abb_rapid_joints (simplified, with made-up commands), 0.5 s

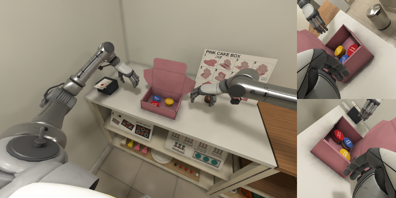R joints 80 49 -81 103 89 -41 -20, 673 -44 973, 20 -1 -98, 9 100 0, 77, tips 11 4 134, 25 98 136, 7 98 136, -11 98 131. L joints 37 56 -9 89 94 -93 -69, 650 416 982, 21 1 -98, -1 100 0, 76, tips 11 -5 134, 25 -97 136, 7 -97 136, -11 -98 131. Torso joints 733. Base. Head 25 43. Camera 131 35 1436, 66 30 -69, 42 -91 0
T_ROB_R: MoveAbsJ [80.1,49.4,-80.7,102.7,89.3,-40.7,-20.1], v10, fine, tool0;
T_ROB_R: g_MoveTo 77.1;
T_ROB_R: Set_thumb [11.0,4.4,134.1];
T_ROB_R: Set_index [25.0,97.6,135.9];
T_ROB_R: Set_middle [6.6,97.8,135.6];
T_ROB_R: Set_ring [-11.2,98.2,131.2];
T_ROB_L: MoveAbsJ [37.1,56.3,-9.1,88.5,93.9,-92.7,-68.9], v10, fine, tool0;
T_ROB_L: g_MoveTo 76.4;
T_ROB_L: Set_thumb [11.0,-4.5,134.2];
T_ROB_L: Set_index [24.8,-97.2,135.8];
T_ROB_L: Set_middle [6.7,-97.1,135.7];
T_ROB_L: Set_ring [-11.4,-98.3,131.1];
Set_torso [732.6];
Set_base [0.0,0.0,0.0];
Set_head [24.5,43.2];

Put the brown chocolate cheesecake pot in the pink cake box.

T_ROB_R: MoveAbsJ [79.1,42.0,-75.0,75.4,101.9,-47.4,-40.5], v300, fine, tool0;
T_ROB_R: Set_thumb [10.6,4.3,134.0];
T_ROB_R: Set_index [25.1,97.8,135.9];
T_ROB_R: Set_middle [6.6,98.0,135.6];
T_ROB_R: Set_ring [-11.2,98.6,131.6];
T_ROB_L: MoveAbsJ [37.3,56.5,-9.0,88.7,94.0,-92.9,-68.6], v10, fine, tool0;
T_ROB_L: g_MoveTo 76.9;
T_ROB_L: Set_thumb [10.7,-4.1,134.1];
T_ROB_L: Set_index [24.8,-97.4,135.8];
T_ROB_L: Set_middle [6.6,-97.3,135.7];
T_ROB_L: Set_ring [-11.3,-98.5,131.1];
Set_torso [729.7];
Set_base [0.0,-0.1,0.0];
Set_head [24.4,43.2];
